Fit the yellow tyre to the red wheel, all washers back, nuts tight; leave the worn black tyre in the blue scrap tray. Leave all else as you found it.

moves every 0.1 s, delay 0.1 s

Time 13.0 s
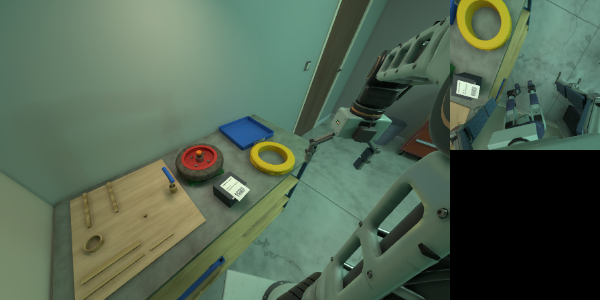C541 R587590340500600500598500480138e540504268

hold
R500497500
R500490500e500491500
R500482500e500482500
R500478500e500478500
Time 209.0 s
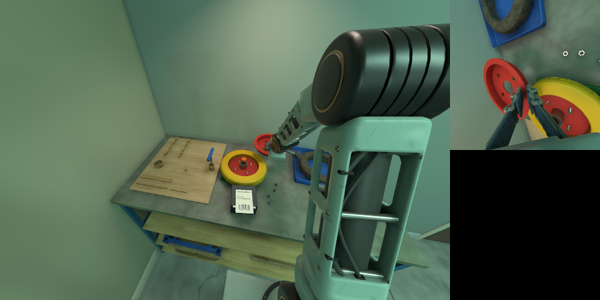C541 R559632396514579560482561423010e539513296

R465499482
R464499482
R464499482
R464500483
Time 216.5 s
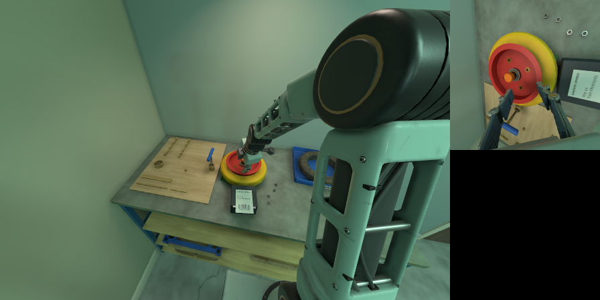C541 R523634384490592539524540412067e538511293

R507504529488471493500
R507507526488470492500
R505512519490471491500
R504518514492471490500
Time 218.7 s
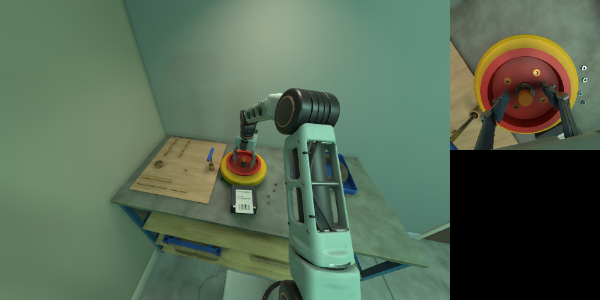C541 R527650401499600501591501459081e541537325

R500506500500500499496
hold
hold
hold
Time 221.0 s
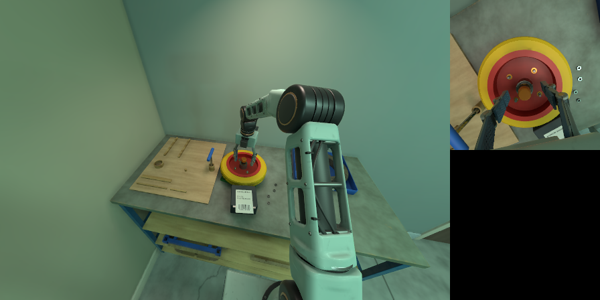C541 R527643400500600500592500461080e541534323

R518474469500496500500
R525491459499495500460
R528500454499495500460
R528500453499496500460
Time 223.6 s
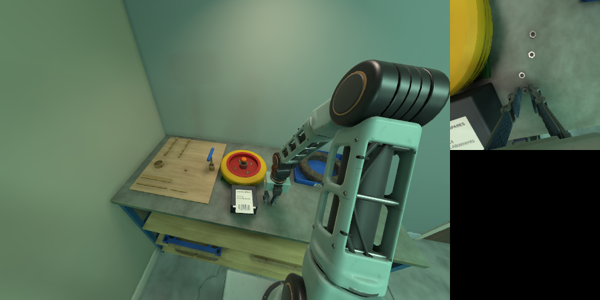C541 R555668352500600500599500485021e556522308

hold
R500501500500500500490
R500501500500500500478
hold
hold
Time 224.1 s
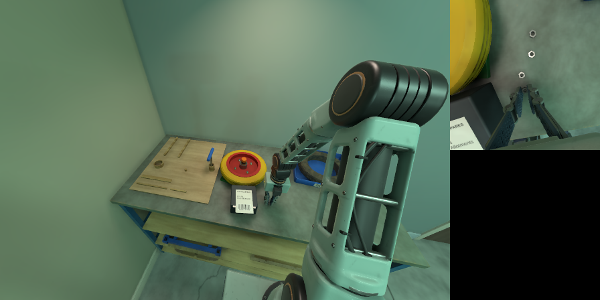C541 R555669352500600500599500485013e556523308

hold
hold
hold
hold
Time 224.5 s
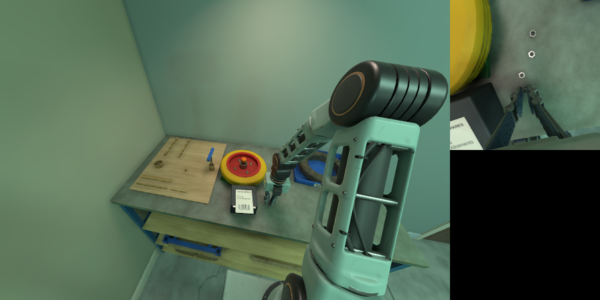C541 R555669352500600500599500485012e556523308

hold
hold
R500488500500491500500
R500477500500480500500
R500471500500467500500
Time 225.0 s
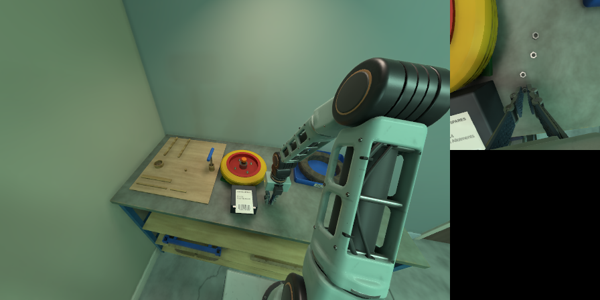C541 R555665352500600500600500495012e557522306

R500472501500457500500
R498474504499452500500
R495476507499451499500
R492482512500452499500
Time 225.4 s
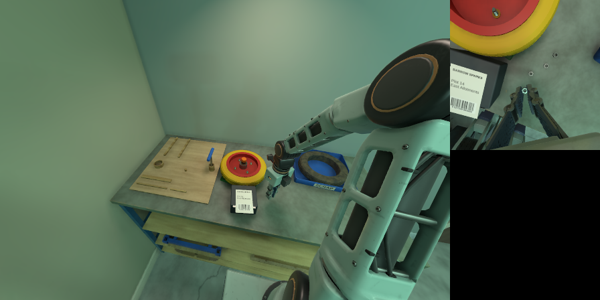C541 R554653353500600500583500555012e560517298

R489486517500451500500
R487489521500451500500
R485491523500451500500
R484492523500451500500
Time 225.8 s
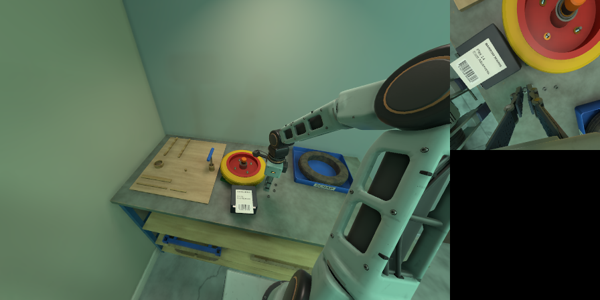C541 R550647361500600500525500597012e564518297

R484492523500452500500
R484492524500451500500
R484492524500451500500
R484492524501451500500e513519516
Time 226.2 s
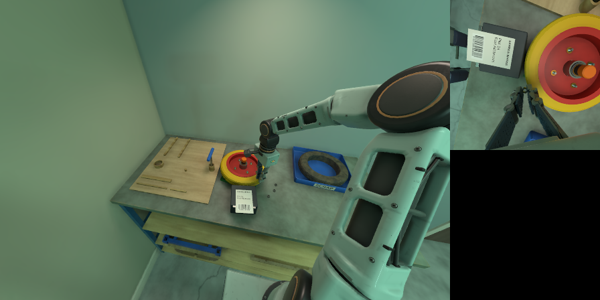C541 R543644371500600499453501588012e569524303

R484491524501451500500
R485491523500451500500
R484492523500451500500
R484493523501454500500
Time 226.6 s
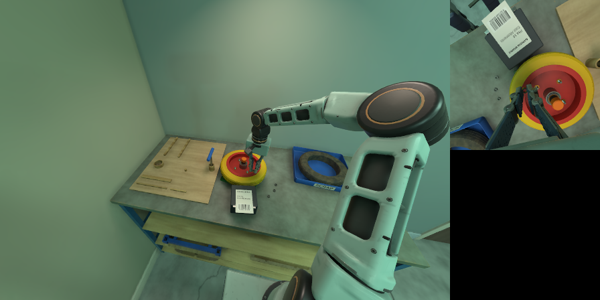C541 R536640382500600500406500534012e574532311

R486493520501459500500
R491495512500474500500
R497498505500489500500
hold
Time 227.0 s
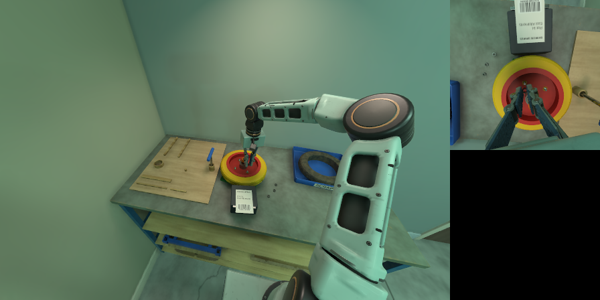C541 R531637389500600500401500485012e575539317

hold
hold
R500500500500500500500
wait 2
R500511500
R500521500
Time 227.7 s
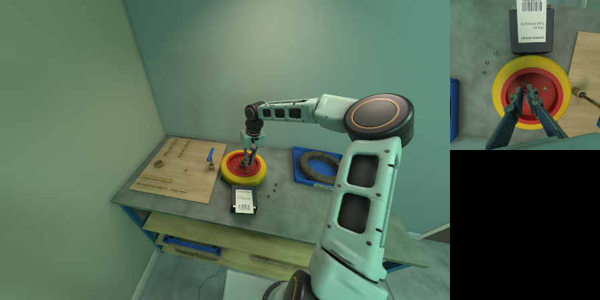C541 R531637389500600500401500484012e575539317

R500525500
R500522500
R500516500
R500511500
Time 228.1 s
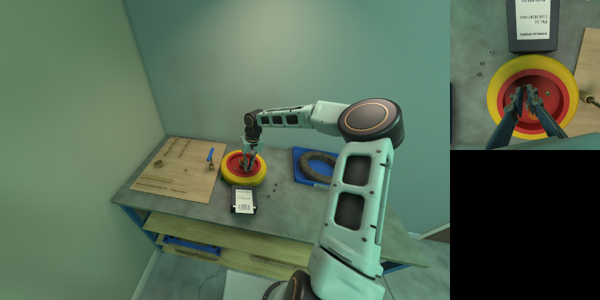C541 R531646389500600500401500484012e575543320

R500509500
R500509500
R500507500
hold
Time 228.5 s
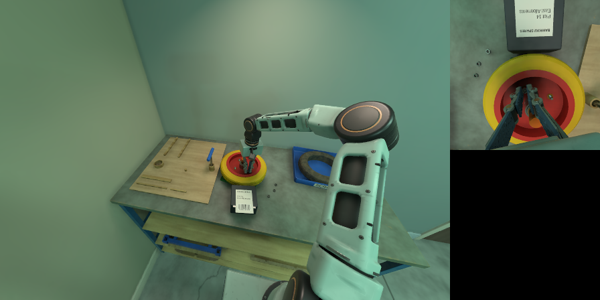C541 R531651389501600500401501484012e575545321

hold
R500502500500522501500e498498500
R500502500500543501500
R500502500500552501500
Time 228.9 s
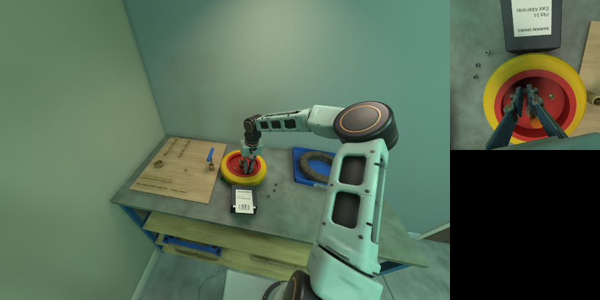C541 R531651389500600500400500496012e574544322

R500502500500553500500
R500502500500553500500
R500502500500553501500
R500502500500553501500e487492498
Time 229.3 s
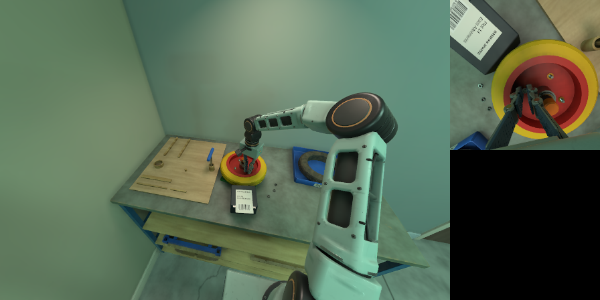C541 R532651389500600500426500567012e568539321

R500502500500553500500
R500502500500553500500
R500502500500554500500
R500502500500554500500
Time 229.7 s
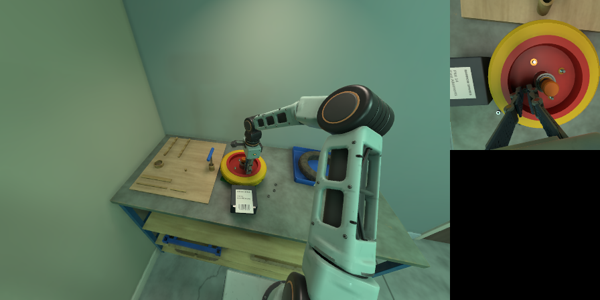C541 R532651389500600500495500600012e562535320

R500502500500553501500
R500502500500553501500
R500502500500554500500
R500501500500554500500e485495499
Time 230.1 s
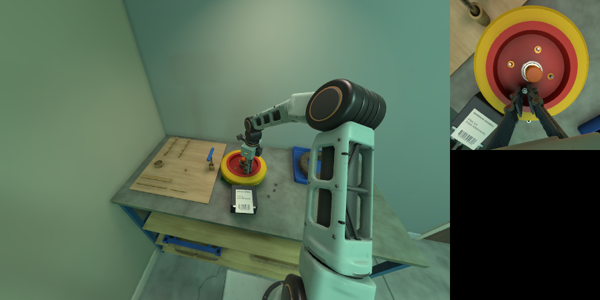C541 R532651389500600500567500574012e554532319

R500501500500554500500
R500501500500553500500
R500501500500552500500
R500501500500553501500
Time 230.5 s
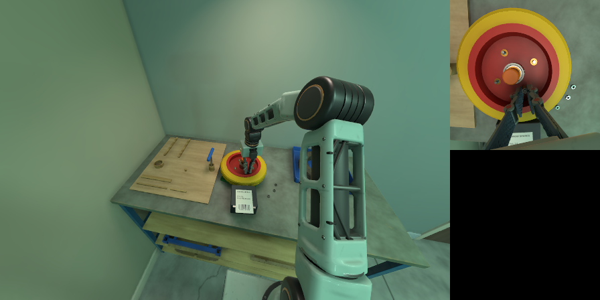C541 R531651389500600500600500504012e547530319

R500501500501553501500
R500501500501553500500
R500501501500553500500
R500501501500552500500
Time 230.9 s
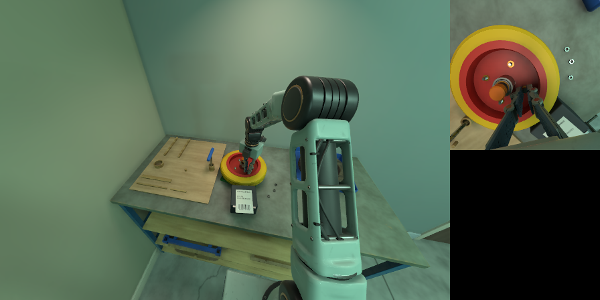C541 R531651389500600500573500431012e540529318

R500501501500552500500
R500501501500552500500
R500501501501552500500e488500499
R500501501501553500500
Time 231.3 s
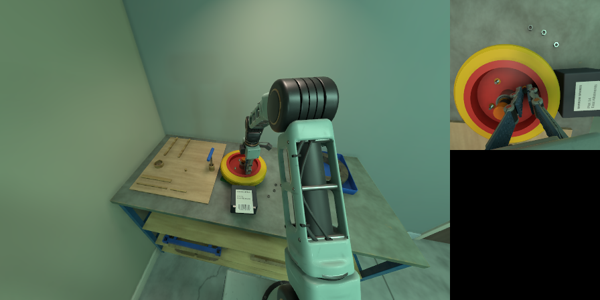C541 R531651389500600500503500400012e532529318

R500501501501552501500
R500501501501553500500
R501501501500553500500
R501501501500552500500
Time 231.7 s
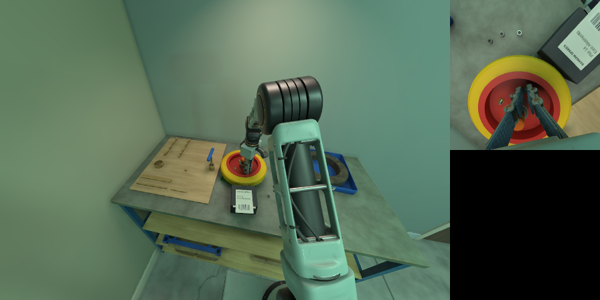C541 R531652389500600500431500427012e526530318

R501500501501549500500
R500500501501531500500
hold
hold
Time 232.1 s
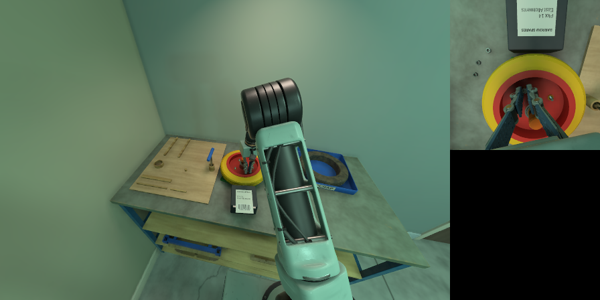C541 R531652389500600500401500485012e520531318

hold
R500501500500499500510
R500501500500494500507
R500502500500475500500
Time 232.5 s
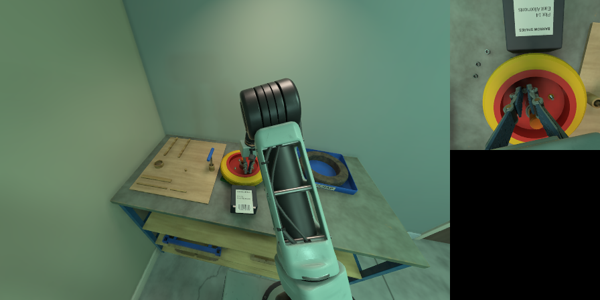C541 R531652389500600500401500484017e520531318

R500501499500455500500
R501500499500446500500
R500499500500444500500
R500500500500445500500
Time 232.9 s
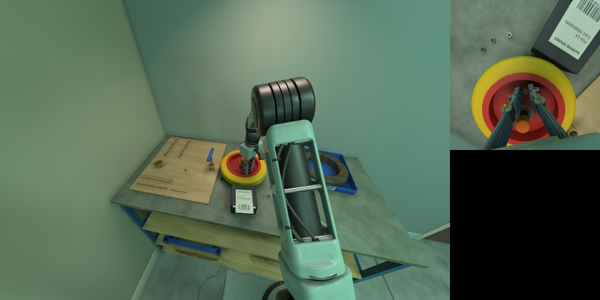C541 R531652389500600500431500428019e525530318

R500500500500444500500
R500500500500444500500
R500500500500444500500
R500500500500444500500
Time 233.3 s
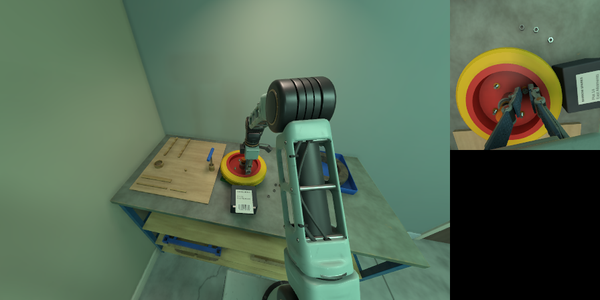C541 R531652389500600500508500400019e532529318

R500500500500445500500e520501501
R500500500500445499500
R500500500500445499500
R500500500500444500500
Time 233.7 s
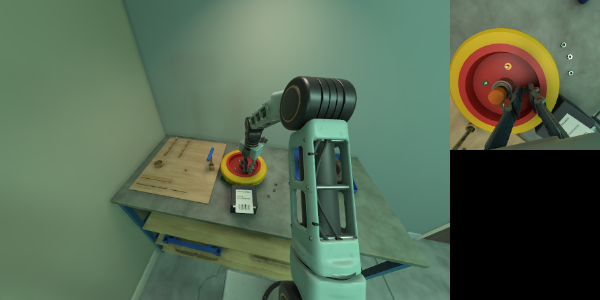C541 R531652389500600501579500439019e540529318

R500500500499444500500
R500500500499444500500
R500500500500445500500
R500500500500444500500
